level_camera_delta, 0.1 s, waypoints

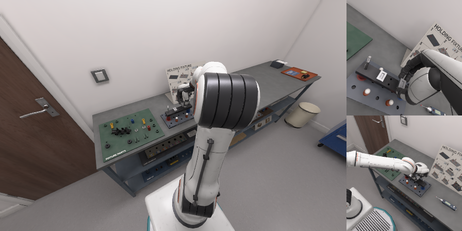R 72 535 669, 1 100 -1, -44 1 90, 27, tips 22 42 176, 34 89 178, 9 91 177, -15 61 79, -31 60 72. Base. Head -28 45. Camera 658, 0 70 71, 100 0 0

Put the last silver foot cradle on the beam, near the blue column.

R501511499500500500486t502511497i499494499m500497499r500501500l501499501 B500500500 E500500
